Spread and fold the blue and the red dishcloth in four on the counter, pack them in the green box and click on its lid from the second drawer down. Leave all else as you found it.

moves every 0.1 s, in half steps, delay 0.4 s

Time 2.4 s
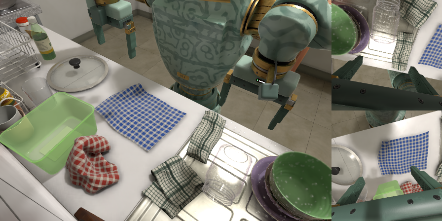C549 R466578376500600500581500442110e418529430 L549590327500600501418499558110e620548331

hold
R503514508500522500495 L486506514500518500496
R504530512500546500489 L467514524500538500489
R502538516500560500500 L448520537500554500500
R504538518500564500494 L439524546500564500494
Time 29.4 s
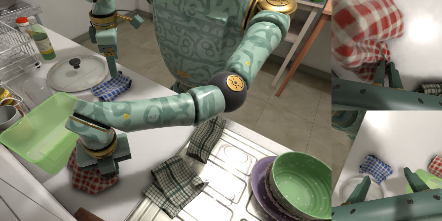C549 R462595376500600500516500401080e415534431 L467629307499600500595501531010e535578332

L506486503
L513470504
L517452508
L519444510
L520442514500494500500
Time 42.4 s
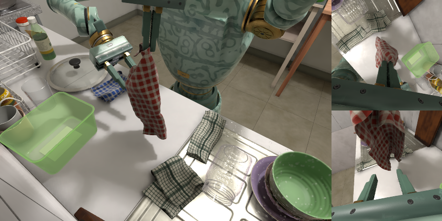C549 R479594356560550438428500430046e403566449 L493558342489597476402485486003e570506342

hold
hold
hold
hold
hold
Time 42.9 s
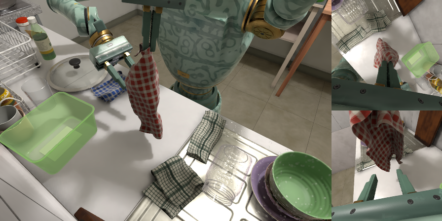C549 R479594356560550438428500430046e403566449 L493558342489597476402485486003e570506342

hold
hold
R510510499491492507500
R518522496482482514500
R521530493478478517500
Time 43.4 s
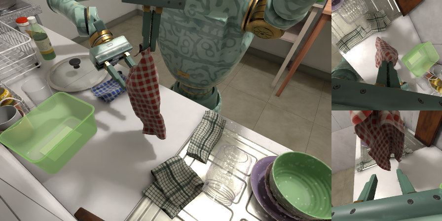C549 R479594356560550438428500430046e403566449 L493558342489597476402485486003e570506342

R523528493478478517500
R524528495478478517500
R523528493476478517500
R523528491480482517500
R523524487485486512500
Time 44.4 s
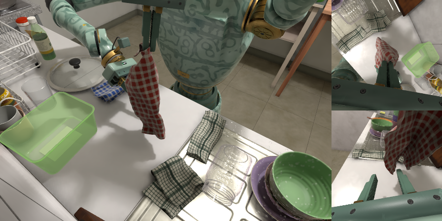C549 R489607351567547442456463418046e407574439 L493558342489597476402485486003e570506342

R522514483
R513508488
hold
hold
hold
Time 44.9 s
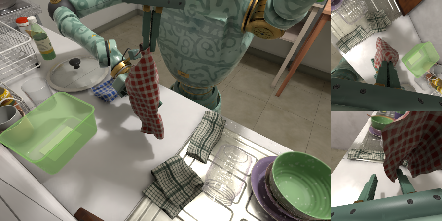C549 R495611346567547442456463418046e410577432 L493558342489597476402486486003e570506342

hold
hold
hold
R502500502498500500483
hold
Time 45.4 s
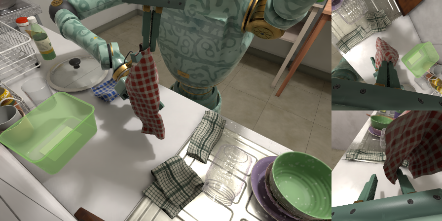C549 R496612345567547442456463418046e411578431 L493558342489597476402485486003e570506342

hold
hold
hold
hold
R500498500500500500485
hold
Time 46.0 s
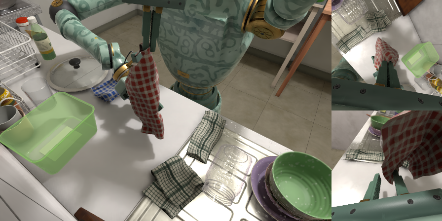C549 R497612345566547442456462419029e411578431 L493558342489597476402485486003e570506342

hold
hold
R500500502500500500493
R500500502500500500493
R500498502500500500495
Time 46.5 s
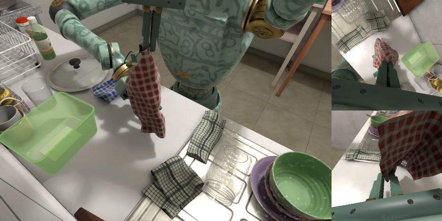C549 R496612345567547442456462419014e411578431 L493558342489597476402485486003e570506342

hold
hold
hold
hold
hold
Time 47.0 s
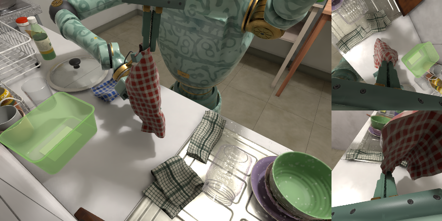C549 R496612345567547442456462419002e411578431 L493558342489597476402485486003e570506342

R493494505506502501500 L504500498500506498500
R479484513514508502500 L507502491499518496500
R466472521523512503500e486452514 L510504485499526496500
R459466524529514506500 L510504485499530494500
R457464528533516506500 L510506485499530494500
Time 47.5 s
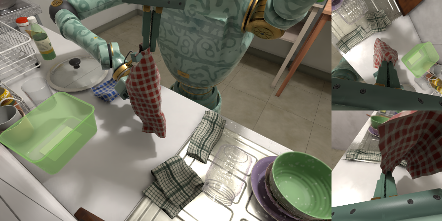C549 R496612345566547442455463419002e411578431 L493558342489597476402486486003e570506342

R453464528533518506500 L508508485497530494500
R453464528533516506500 L508510483499528494500
R455462528533516506500 L508514481501526494500
R455462526531516508500 L507520475503526494500
R454462520530514510500 L505526473505528491500
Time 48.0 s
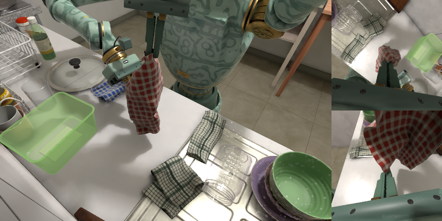C549 R486604351557563447446480418002e408567435 L495560338488597479401490511003e572510337

R455464512528506516500 L501530476505528491500
R458464503525500523500 L499534478505528491500
R460464499522494529500 L499536478505528491500
R459464495522492531500 L497538480505526493500
R461466491522494529500 L495542480507522493500
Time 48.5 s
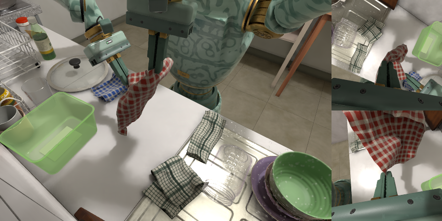C549 R474594357545579459436498424002e406553439 L496565332489598484407496536003e573517331

R464468485520494530500 L494548483509520491500
R465476482520492530500 L492552485509520491500
R469482480522490527500 L490552487509520493500
R475486477519488526500 L493546489507518493500
R479490475517488526500 L495536491505514495500
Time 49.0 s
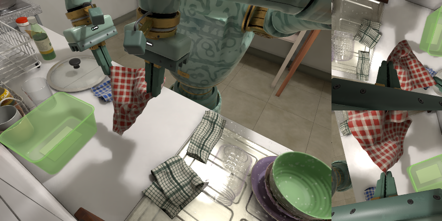C549 R463585356525595479440498420002e413537432 L495576326494599492417499556003e571527326

R486494482514492518500 L497522494504508498500
R495496491507496509500
hold
hold
L500498502
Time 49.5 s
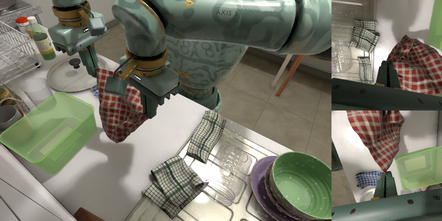C549 R455581350502600498448500415002e427526420 L493588323500600500427500569003e566536323

hold
hold
hold
hold
L500500502500502500500
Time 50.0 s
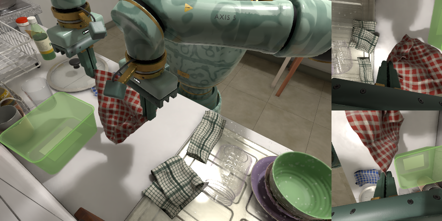C549 R455581350500600500449500414002e430525418 L493588322500600500427500569003e565537323

hold
hold
hold
hold
hold
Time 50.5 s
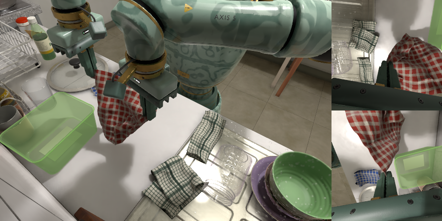C549 R455581350500600500449500414002e430525418 L493588322500600500428500569003e565537323

hold
hold
hold
hold
hold
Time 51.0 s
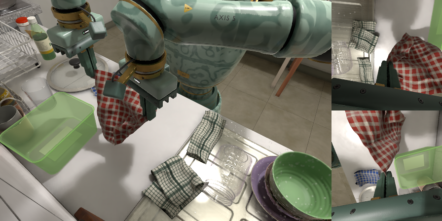C549 R455581350500600500449500414002e430525418 L493588322500600500428500569003e565537323

hold
hold
R498520502496504502500 L500512500498498500500
R498540502493506505500 L500530500496494502500
R506548511489508507500 L502542502496492502500
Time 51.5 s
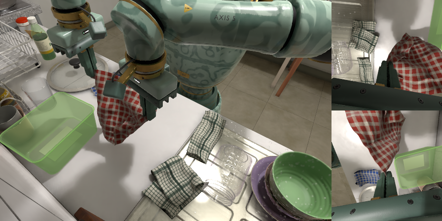C549 R455581350500600500449500414002e430525418 L493588322500600500428500569003e565537323

R515544522489506507500 L507544505496492502500
R525536537489504507500 L516536518495496505500
R530530545491502505500 L522530531495500505500
R532534546494500503500 L525528535495500505500
R530544545496498502500e489506509 L525532535
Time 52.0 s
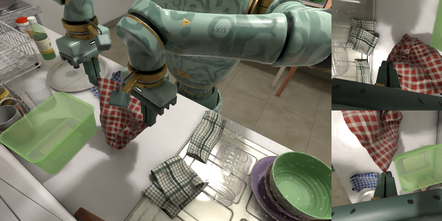C549 R456589351496600494445493417002e427528419 L493595322499600498425500566003e566539322

R527552541498500502500 L524540531
R529554539498500502500 L522544531498500500500
R529554539 L522544531e513530492
R527552541 L522544531e513532492
R527550539502500498500 L520542530502500500500e507524495
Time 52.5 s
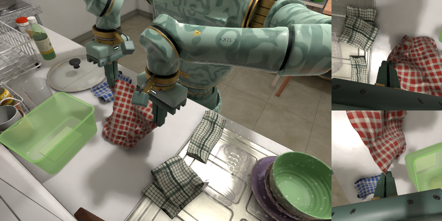C549 R463600362491599487445484418002e422530423 L499604330495600494424501565003e571543320

R527548539505500495500 L520540528
R527546539507500495500 L520538528504502498500
R527546537507500495500 L520536530504502498500
R525542535507500495500 L520534528504500498500
R522536531509500493500 L519532526506500497500
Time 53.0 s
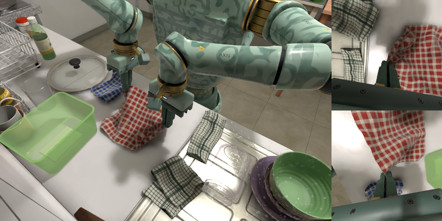C549 R470614372491599488445485418002e421535421 L504616338495600493424501565003e574550318

R520530528511500493500 L517524522507500495500
R515526522513500490500 L512518519507500495500
R508514513 L507508511
R502504504504500498500
hold
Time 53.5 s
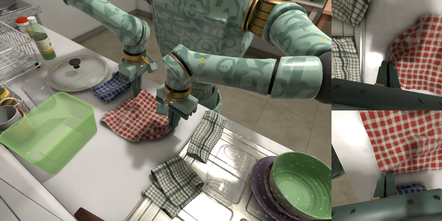C549 R477626381497600495444494417002e420543418 L510626345498600498424500565003e575555318

hold
R500500502
hold
R497500504
R489500509
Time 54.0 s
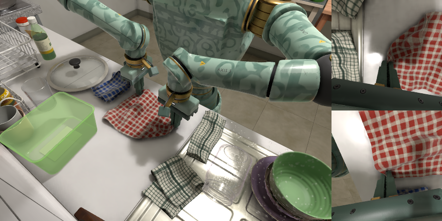C549 R478628383500600500444500417002e420547417 L511627347499600500424500565003e575556317

R490500513500500500519 L498500502500500498531
R500498516 L497498504
R508498517500500500536 L499498504500500500533
R512496517 L505498505
R510486515 L517498510500500500485
R504472512 L530498512
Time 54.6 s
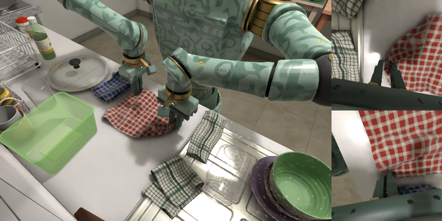C549 R477628385500600500444500417019e419546419 L511627347500600500424500565032e575556317

R487460510 L540496515500500500485
R472456514 L542496515
R462454515 L538488515500502500500
R458454518 L530474512500506500500
R462458517 L513464508500522500500
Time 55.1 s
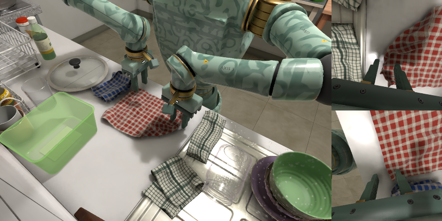C549 R478624389500600500444500417040e418545420 L515627349500600500424500565023e576556317

R470466514 L488460502500548500500
R479480507 L471462498500566498500
R490492503 L463464495500572498500
L463472497500572500500
L464482499500570500500
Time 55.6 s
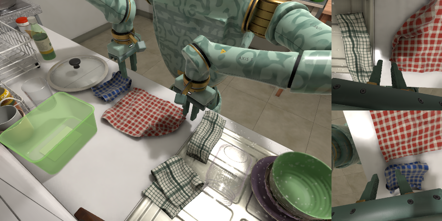C549 R469613393500600500444500417040e413538433 L522621352499600500433500574021e584553318

L462492499498570500505
L460498499498572500500
L460502499500572500505e466534498
L462506499500572500500
L462508499500570500503
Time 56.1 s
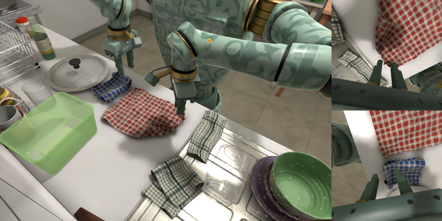C549 R467611393500600500444500417040e412536436 L512614351500600500491500600021e577552318

L460506499500570500500
L460506499498572500504
L460504499498572502500
L464504499500566502500
L467504498500558500500
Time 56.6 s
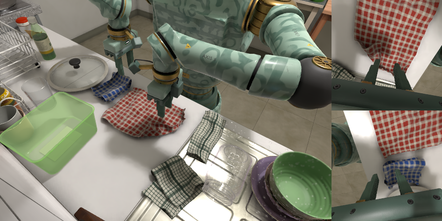C549 R467611393500600500444500417040e412536436 L500616350501600500560499580034e564560318

L478504499498542500500
L490502501498520500500
L498498500500504502503
hold
hold
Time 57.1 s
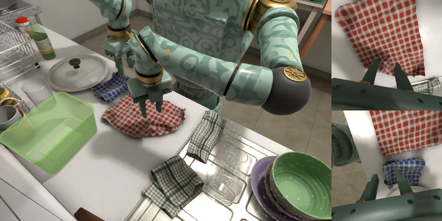C549 R467611393500600500444500417040e412536436 L491617350501600500592499539038e557566320

L502500502
hold
hold
hold
L506516487500498500510
